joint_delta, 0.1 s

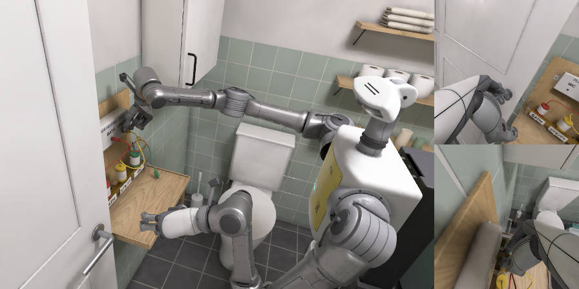R joints 88 26 -59 62 63 -101 158, 831 -80 248, 43 40 -81, -11 -87 -49, 1, tips 16 38 135, 17 61 136, 7 48 68, -11 47 60. L joints 19 8 -10 144 -7 -100 83, 563 221 202, 63 -53 -57, -65 -76 0, 58, tips 13 -14 134, 26 -88 135, 7 -88 135, -11 -44 71. Torso joints 735. Base. Camera 340 728 790, 15 -84 -53, -96 -25 13

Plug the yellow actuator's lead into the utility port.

R505488495469496514489499t505540480i508461477m500500500r500500500 L501500501495502503500500t500500500i500500500m500501500r500500500 B500500500
